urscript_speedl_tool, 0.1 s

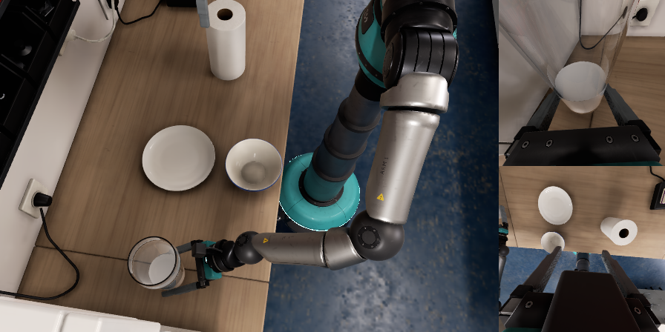R -70 570 590, 0 100 0, 15 0 99, 80. L -181 930 122, -86 48 -18, -19 3 98, 75. Camera 991, 1 92 39, 100 -1 0

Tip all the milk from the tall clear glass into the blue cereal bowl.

speedl(in_tool([0.000, 0.000, 0.000, 0.00, 0.00, 0.00]), a=5) # right
rq_move(0) # right
speedl(in_tool([0.015, 0.058, -0.086, -0.32, 0.03, 0.54]), a=5) # left
rq_move(48) # left
